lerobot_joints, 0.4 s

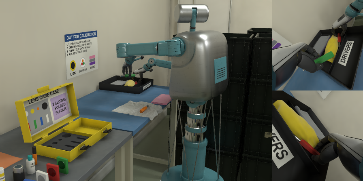R joints 47 14 -23 60 40 -50 -26, 664 -184 843, 18 3 -98, 83 53 17, 18, tips 15 31 124, 21 63 125, 4 64 125. L joints 91 28 -99 95 54 -54 68, 559 47 947, -4 -13 -99, -97 26 0, 10, tips 16 -35 123, 22 -60 125, 4 -61 125. Torso joints 325. Base. Camera -937 1838 1462, 60 -76 -26, -78 -62 1
{"right_j1.pos": 47.4, "right_j2.pos": 14.1, "right_j3.pos": -23.1, "right_j4.pos": 60.0, "right_j5.pos": 40.2, "right_j6.pos": -50.5, "right_j7.pos": -25.9, "right_grip.pos": 19, "right_thumb_x.pos": 15.3, "right_thumb_y.pos": 31.1, "right_thumb_z.pos": 123.5, "right_index_x.pos": 21.3, "right_index_y.pos": 63.4, "right_index_z.pos": 124.6, "right_middle_x.pos": 4.3, "right_middle_y.pos": 64.4, "right_middle_z.pos": 124.8, "left_j1.pos": 91.3, "left_j2.pos": 27.8, "left_j3.pos": -99.1, "left_j4.pos": 94.6, "left_j5.pos": 53.7, "left_j6.pos": -53.5, "left_j7.pos": 68.4, "left_grip.pos": 10, "left_thumb_x.pos": 15.5, "left_thumb_y.pos": -35.2, "left_thumb_z.pos": 123.5, "left_index_x.pos": 21.9, "left_index_y.pos": -60.0, "left_index_z.pos": 125.1, "left_middle_x.pos": 3.8, "left_middle_y.pos": -60.5, "left_middle_z.pos": 125.0, "t1.pos": 324.9, "forward.pos": 0.0, "left.pos": 0.0, "turn_left.pos": 0.0}

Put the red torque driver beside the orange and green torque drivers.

{"right_j1.pos": 47.2, "right_j2.pos": 14.5, "right_j3.pos": -22.9, "right_j4.pos": 61.3, "right_j5.pos": 40.3, "right_j6.pos": -50.9, "right_j7.pos": -25.5, "right_grip.pos": 3, "right_thumb_x.pos": 15.5, "right_thumb_y.pos": 36.9, "right_thumb_z.pos": 122.5, "right_index_x.pos": 20.9, "right_index_y.pos": 58.9, "right_index_z.pos": 123.4, "right_middle_x.pos": 4.4, "right_middle_y.pos": 61.8, "right_middle_z.pos": 123.8, "left_j1.pos": 91.3, "left_j2.pos": 27.8, "left_j3.pos": -99.1, "left_j4.pos": 94.6, "left_j5.pos": 53.7, "left_j6.pos": -53.5, "left_j7.pos": 68.4, "left_grip.pos": 0, "left_thumb_x.pos": 17.5, "left_thumb_y.pos": -46.3, "left_thumb_z.pos": 119.5, "left_index_x.pos": 20.9, "left_index_y.pos": -50.9, "left_index_z.pos": 122.0, "left_middle_x.pos": 3.7, "left_middle_y.pos": -58.5, "left_middle_z.pos": 124.0, "t1.pos": 325.0, "forward.pos": -0.1, "left.pos": 0.0, "turn_left.pos": 0.0}
